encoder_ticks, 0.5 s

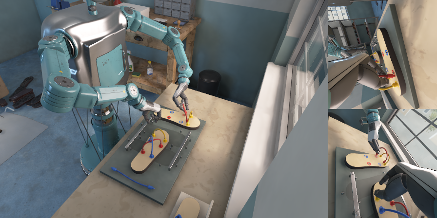R joints 100 43 -121 121 38 -41 64, 442 -110 107, 0 0 -100, 77 64 0, 10, tips 15 29 124, 16 64 126, 6 44 74. L joints 64 44 -85 91 118 -23 -132, 536 86 77, 72 -38 -58, 50 86 6, 0, tips 15 -37 124, 16 -57 125, 6 -44 73. Torso joints 295. Base. Camera 806 -745 817, -33 68 -65, 89 46 3
3185,2542,676,3430,2483,1579,2780,10,15,29,124,16,64,126,6,44,74,2776,2548,1083,3087,3395,1787,545,0,15,-37,124,16,-57,125,6,-44,73,295,0,0,2048

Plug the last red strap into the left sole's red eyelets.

3185,2542,676,3430,2483,1579,2780,10,15,29,124,16,65,126,6,44,74,2760,2562,1081,3115,3362,1831,525,4,15,-34,125,16,-60,126,6,-44,75,295,0,0,2048
